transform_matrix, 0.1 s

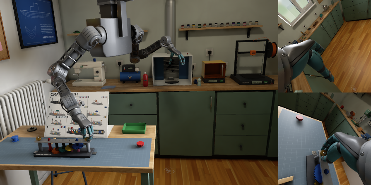R 270 -563 99, 0 0 -100, 100 -8 0, 19, tips 11 29 124, 24 62 125, 6 65 125, -10 43 56. L 303 439 354, 0 0 -100, -100 0 0, 96, tips 15 12 123, 21 -106 124, 4 -106 125, -13 -107 122. Base. Camera 1162 -1284 660, -57 77 -28, 81 58 -5
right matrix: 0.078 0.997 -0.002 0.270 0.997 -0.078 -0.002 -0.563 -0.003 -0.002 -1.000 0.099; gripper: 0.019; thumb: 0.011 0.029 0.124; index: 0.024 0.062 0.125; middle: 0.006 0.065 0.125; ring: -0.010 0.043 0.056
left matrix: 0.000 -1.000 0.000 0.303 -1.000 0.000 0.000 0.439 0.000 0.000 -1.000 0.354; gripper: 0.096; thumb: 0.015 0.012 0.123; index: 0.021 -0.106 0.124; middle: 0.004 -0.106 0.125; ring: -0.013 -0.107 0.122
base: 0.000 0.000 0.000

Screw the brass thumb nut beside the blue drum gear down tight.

right matrix: 0.025 1.000 -0.002 0.270 1.000 -0.025 -0.003 -0.564 -0.003 -0.002 -1.000 0.099; gripper: 0.017; thumb: 0.010 0.028 0.124; index: 0.024 0.063 0.125; middle: 0.005 0.066 0.125
left matrix: 0.000 -1.000 0.000 0.303 -1.000 0.000 -0.001 0.439 0.001 0.000 -1.000 0.354
